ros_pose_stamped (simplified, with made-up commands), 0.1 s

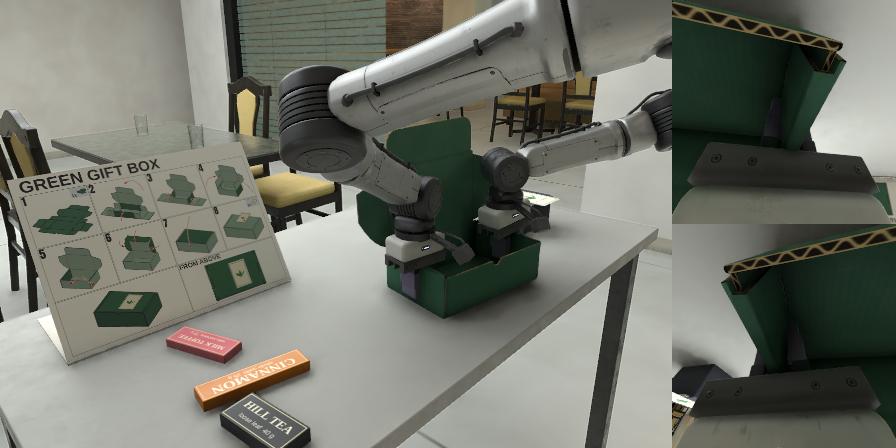R 498 -41 42, 2 -13 -99, -9 99 -13, 12. L 477 194 29, 0 -2 -100, -9 100 -2, 9. Base. Camera -226 707 458, 84 -43 -33, -46 -89 -3
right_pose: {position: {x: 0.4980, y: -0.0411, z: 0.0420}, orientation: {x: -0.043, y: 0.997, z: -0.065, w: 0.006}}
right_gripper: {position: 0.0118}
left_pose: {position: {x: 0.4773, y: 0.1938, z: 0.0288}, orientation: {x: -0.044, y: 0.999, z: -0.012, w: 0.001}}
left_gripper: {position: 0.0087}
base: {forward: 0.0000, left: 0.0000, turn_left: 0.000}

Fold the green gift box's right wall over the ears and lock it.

right_pose: {position: {x: 0.4963, y: -0.0422, z: 0.0338}, orientation: {x: -0.039, y: 0.992, z: -0.117, w: 0.007}}
right_gripper: {position: 0.0218}
left_pose: {position: {x: 0.4753, y: 0.1948, z: 0.0227}, orientation: {x: -0.039, y: 0.999, z: 0.001, w: 0.000}}
left_gripper: {position: 0.0063}
